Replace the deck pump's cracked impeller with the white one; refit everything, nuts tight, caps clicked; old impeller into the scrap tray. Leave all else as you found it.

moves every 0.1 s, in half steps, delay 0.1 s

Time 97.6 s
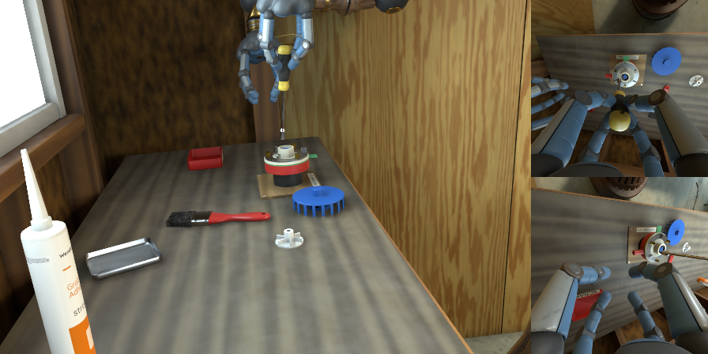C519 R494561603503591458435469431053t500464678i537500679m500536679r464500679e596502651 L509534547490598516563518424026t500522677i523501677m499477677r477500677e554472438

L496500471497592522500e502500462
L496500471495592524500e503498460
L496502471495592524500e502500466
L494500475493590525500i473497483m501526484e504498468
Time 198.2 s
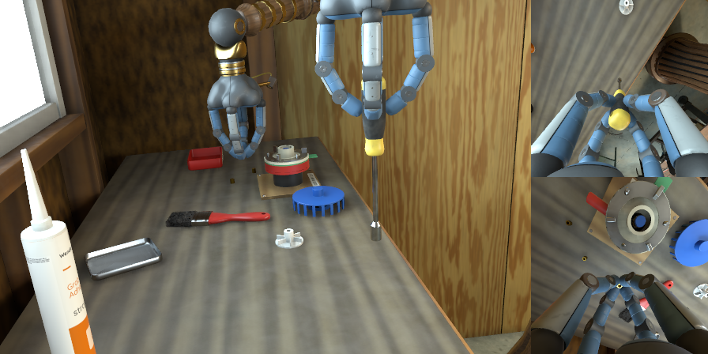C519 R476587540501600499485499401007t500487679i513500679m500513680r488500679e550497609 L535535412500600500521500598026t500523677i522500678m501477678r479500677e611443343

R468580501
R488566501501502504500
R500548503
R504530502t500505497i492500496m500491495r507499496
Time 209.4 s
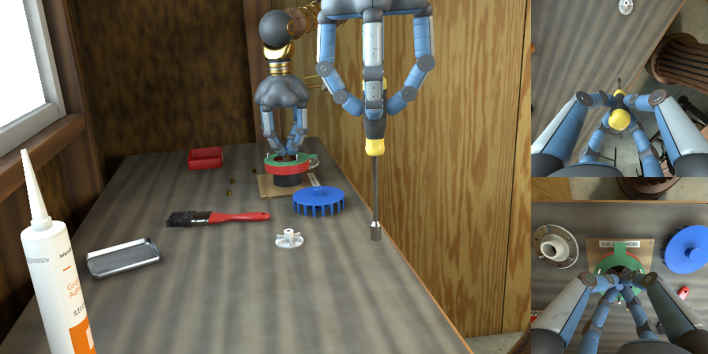C519 R506586551500600500436500423009t500486678i515500678m500515678r486499678e571504633 L535535413500600500521500598026t500523677i522500678m500477678r479500678e611443343

Rt500521486i470500479m500469478r530501479
hold
Ri470499478
Rm500469477
hold
R502494499i470500478
R502490499
R503484500
R503480500
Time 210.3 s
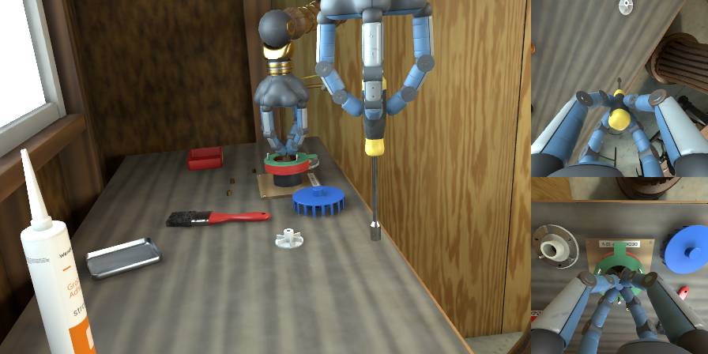C519 R506586551500600500436500423009t500486677i515500678m500514678r486500678e571504632 L534535413500600500521500598026t500523677i522500678m500477678r479500678e611443343

R503478500
R503482498
R502482499
R500480503
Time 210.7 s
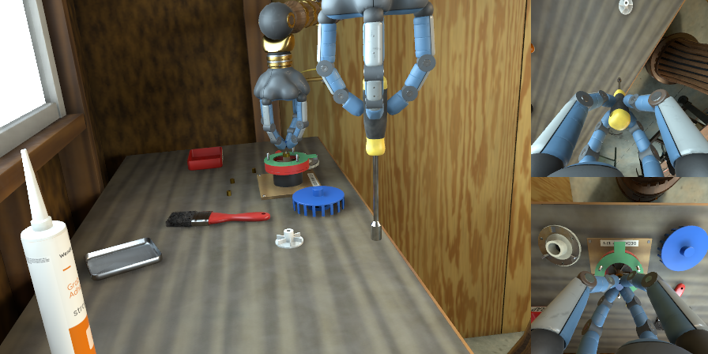C519 R506581551500600500436500423009t500486677i514500677m500514678r486499678e571502633 L535535412500600500521500598026t500523677i522500678m500477678r479500678e611443343

R487472512
R471466524
R448478541
R429498552e483484490
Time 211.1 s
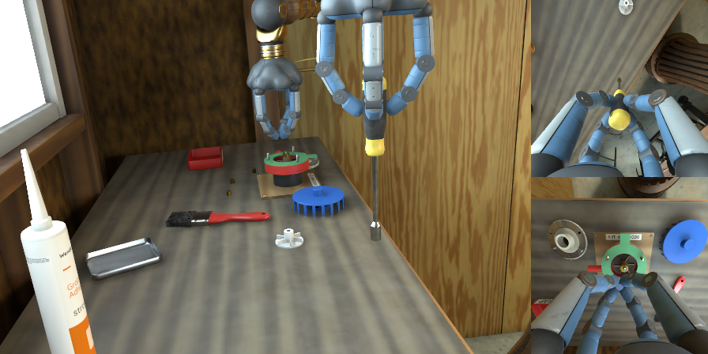C519 R499576556500600500436500423009t500486677i514500677m500514678r486499678e569498634 L535535413500600500521500598026t500523677i522500678m500477678r479500678e611443343

R423518557e481490484
R423534557e479500478
R429548552e480512473
R435560547e478518467
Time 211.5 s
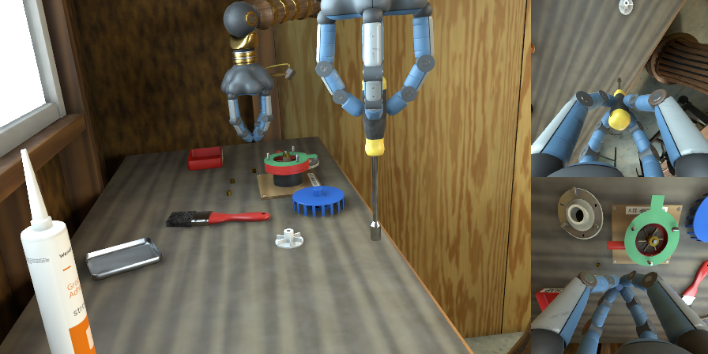C519 R482583568501600499436500423009t500486677i514500677m500514678r486499678e565498630 L534535413500600500521500598026t500523677i522500678m500477678r479500678e611443343

R448574541e480528463
R459582532e483534460
R477574519e490532465
R491558509e494530472
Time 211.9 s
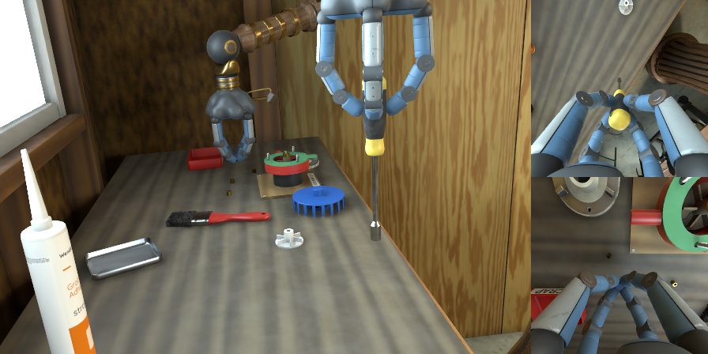C519 R472599575501600499436500423009t500486677i514500677m500514678r486499678e562503623 L534535413500600500521500598026t500523677i522500678m500477678r479500678e611443343

R500542503e497522480
R503528498t500516491i477499485m501475484r523501485e495514484
R503510498t500505497i492500495m500491495r508500495
Rt500499500i501500500m500501500r499500500
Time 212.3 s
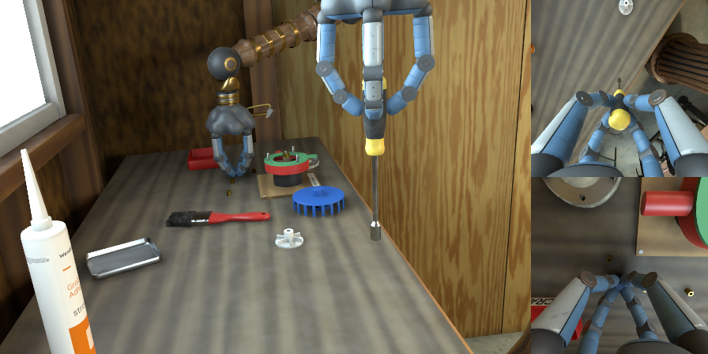C519 R472606576500600500436500423009t500485678i515500678m500514678r486499678e562506621 L535535413500600500521500598026t500523677i522500678m500477678r479500678e611443343

Rr499500500
Rt500499500i501500500m500502500r499500500
Rt500498499i501500499m500502499r498500499
Rt500496499i503500499m500503499r496500499 Lt501484491i484498492m501524485
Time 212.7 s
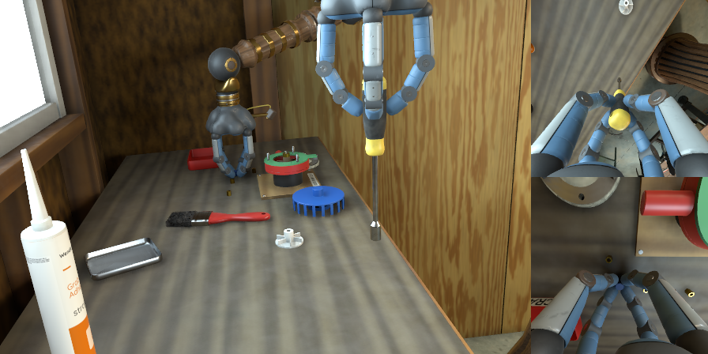C519 R472606576500600500436500423015t500483678i517500678m500517678r483499678e562507621 L535535413500600500521500598026t500523677i522500678m500477678r479500678e611443343

Ri504500499
Ri503500500m500503500
Rt500498501i503500501m500503501r498500501
Rr498501501
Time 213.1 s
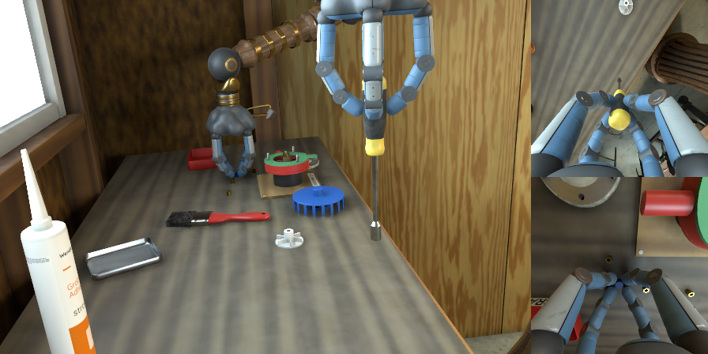C519 R472606576500600500436500423023t500479678i521500678m500521678r479500678e562507621 L535535413500600500521500598026t500523677i522500678m501477678r479500678e611443343

Ri502500501m500502501
Rt500499501i501500501
Ri501500501r499500501
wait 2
R503486500
R503470500t500499500i501500500m500502501r499500500
R506452498
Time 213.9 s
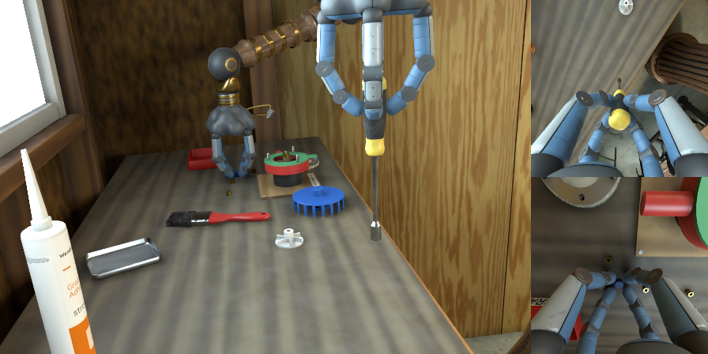C519 R472604576500600500436500423025t500477679i523500679m500522678r477500679e563506622 L535535413500600500521500598026t500523677i522500678m501477678r479500678e611443343

R512440493
R523428483e503468520
R536422474e504468522
R550424466e507472522
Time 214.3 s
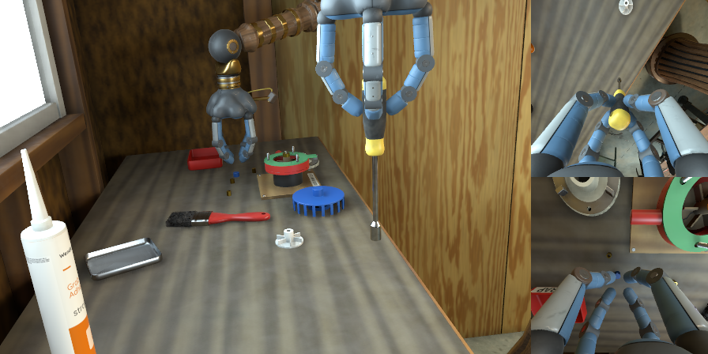C519 R475591573499600500436499423028t500477679i524500679m500524679r476500679e564499628 L535535413500600500521500598026t500523677i522500678m501477678r479500678e611443343

R563434457e511480522
R572446450e509486516
R577458446e508494511
R580472444e508504507
